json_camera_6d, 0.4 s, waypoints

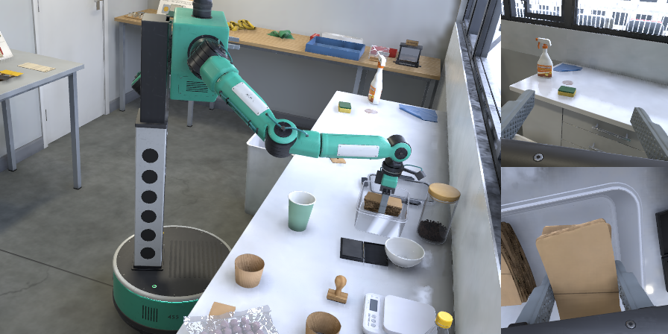R 444 126 1744, -11 89 43, -31 38 -87, 61. L -67 -615 2590, 98 13 13, 4 51 -86, 110. Base. Camera 920, 10 -89 -44
{"right": {"position": [0.444, 0.126, 1.744], "rotation": [0.945, 0.232, -0.232, -0.308, 0.384, -0.870], "gripper": 0.061}, "left": {"position": [-0.067, -0.615, 2.590], "rotation": [0.180, -0.849, -0.497, 0.043, 0.511, -0.858], "gripper": 0.110}, "base": [0.000, 0.000, 0.000]}

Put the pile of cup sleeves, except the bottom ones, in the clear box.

{"right": {"position": [0.438, 0.172, 1.767], "rotation": [0.945, 0.229, -0.234, -0.308, 0.385, -0.870], "gripper": 0.050}, "left": {"position": [-0.067, -0.615, 2.590], "rotation": [0.179, -0.849, -0.496, 0.044, 0.511, -0.859], "gripper": 0.110}, "base": [0.000, 0.000, 0.000]}
